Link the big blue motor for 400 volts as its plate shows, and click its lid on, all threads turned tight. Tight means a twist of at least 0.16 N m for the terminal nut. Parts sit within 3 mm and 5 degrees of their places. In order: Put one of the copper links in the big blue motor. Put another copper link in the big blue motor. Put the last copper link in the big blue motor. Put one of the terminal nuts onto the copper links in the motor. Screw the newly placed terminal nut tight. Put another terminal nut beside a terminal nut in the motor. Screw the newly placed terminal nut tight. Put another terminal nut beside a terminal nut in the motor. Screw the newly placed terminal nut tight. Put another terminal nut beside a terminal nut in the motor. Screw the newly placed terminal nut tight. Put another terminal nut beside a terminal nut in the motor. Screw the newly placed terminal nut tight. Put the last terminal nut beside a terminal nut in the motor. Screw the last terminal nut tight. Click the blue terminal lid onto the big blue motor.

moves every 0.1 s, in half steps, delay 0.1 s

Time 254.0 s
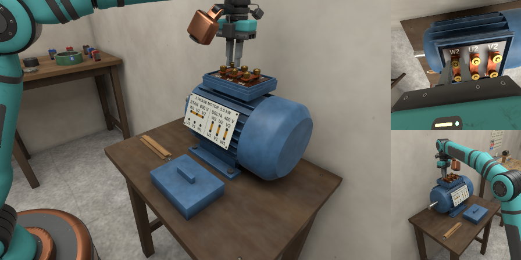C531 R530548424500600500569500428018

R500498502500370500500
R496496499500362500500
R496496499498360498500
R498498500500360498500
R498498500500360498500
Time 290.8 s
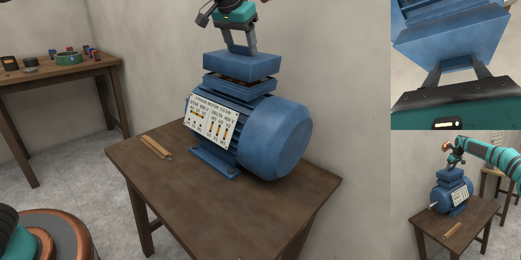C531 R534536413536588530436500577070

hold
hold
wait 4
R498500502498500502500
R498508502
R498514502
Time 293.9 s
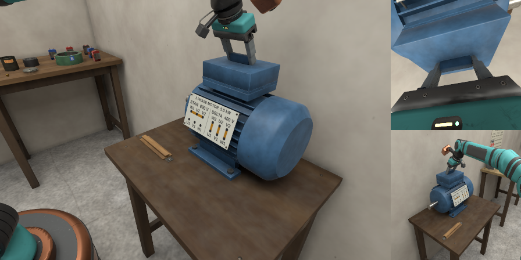C531 R534541413535589530436500576070

R489482493
R483464486
R467432474
R455410465
R439400453
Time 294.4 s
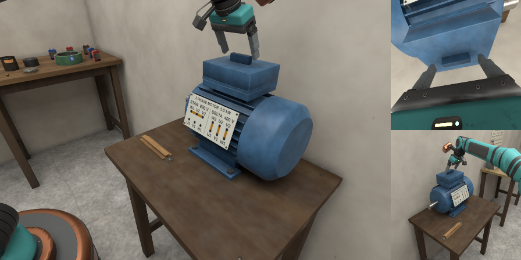C531 R531535411535589530436500576100

R430400445
R423406440
R424410438
R434426446
R448442459
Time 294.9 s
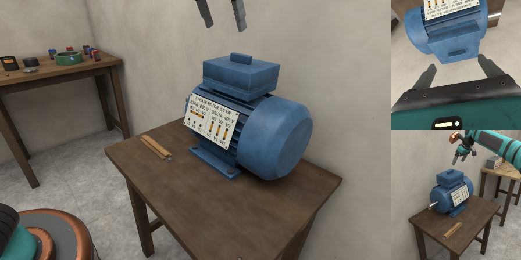C531 R518516400536589530436500576100

R466464476
hold
R493492496
hold
hold
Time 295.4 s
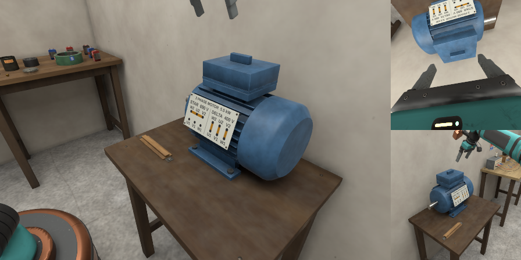C531 R513511396535589530436500576100

hold
hold
hold
hold
hold
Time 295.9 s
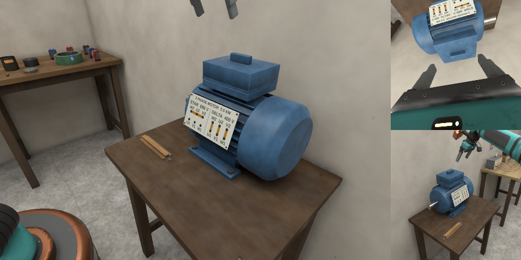C531 R513511396535589530436500576100

hold
hold
hold
hold
hold
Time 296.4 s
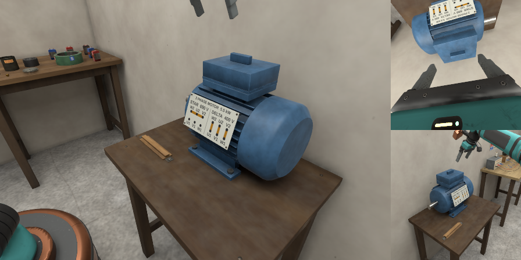C531 R513511396535589530436500576100

done
